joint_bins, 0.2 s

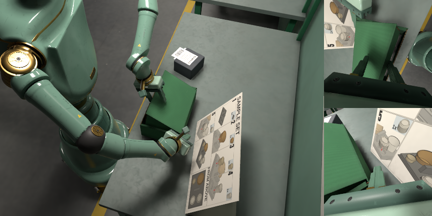R joints 72 33 -112 59 -19 27 76, 587 -161 53, 38 67 -64, 87 -50 0, 0. L joints 99 -2 -119 93 91 -72 26, 440 -59 160, 32 -5 -94, -93 14 -33, 53. Torso joints 403. Base. Camera 599 -761 1155, -11 55 -83, 99 17 -2

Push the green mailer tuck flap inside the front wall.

128 128 128 128 128 128 128 0 128 128 128 128 128 128 128 122 128 128 128 128
